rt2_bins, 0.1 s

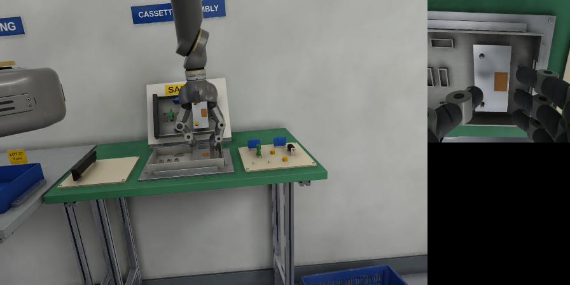R 568 146 72, 1 -1 -100, 77 -63 1, 37, tips 0 -31 176, 30 29 178, 0 29 178, -30 29 178. Base. Camera 48 -560 338, 59 75 -31, 76 -64 -8

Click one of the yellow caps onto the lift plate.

0 133 122 132 128 128 124 192 128 128 128 128 128 128 128 128 128 128 128 128 128 128 128
